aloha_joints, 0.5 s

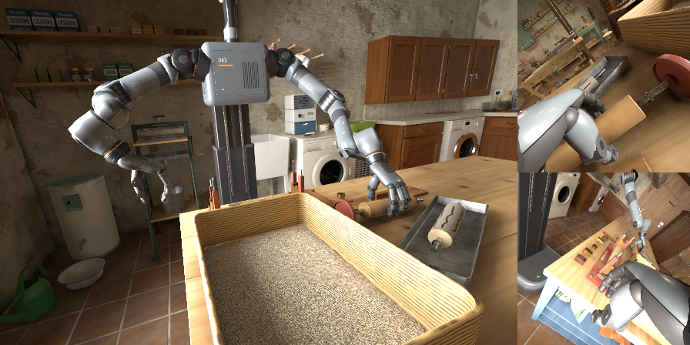R joints 12 67 -22 92 104 -75 -85, 464 -374 934, 1 0 -100, -1 100 0, 33, tips 17 22 123, 26 72 124, 6 72 125, -15 72 121. L joints 28 44 -53 73 28 -35 51, 642 276 835, 0 -8 -100, -100 -3 0, 60, tips 16 -9 123, 27 -84 125, 6 -85 124, -16 -85 121. Torso joints 797. Base. Camera 1149 -296 1163, -91 31 -28, 34 94 -6
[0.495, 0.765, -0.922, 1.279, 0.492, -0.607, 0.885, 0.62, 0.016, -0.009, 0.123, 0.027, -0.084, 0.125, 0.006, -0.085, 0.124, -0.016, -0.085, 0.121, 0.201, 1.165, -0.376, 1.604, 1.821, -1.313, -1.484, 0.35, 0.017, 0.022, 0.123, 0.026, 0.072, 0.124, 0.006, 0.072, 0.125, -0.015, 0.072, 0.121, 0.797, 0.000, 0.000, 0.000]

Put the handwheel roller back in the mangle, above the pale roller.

[0.496, 0.764, -0.922, 1.278, 0.492, -0.607, 0.885, 0.29, 0.019, -0.043, 0.118, 0.025, -0.063, 0.122, 0.006, -0.071, 0.123, -0.015, -0.071, 0.120, 0.200, 1.166, -0.376, 1.606, 1.821, -1.312, -1.483, 0.35, 0.017, 0.022, 0.123, 0.025, 0.072, 0.124, 0.006, 0.072, 0.125, -0.015, 0.072, 0.121, 0.797, 0.000, 0.000, 0.000]
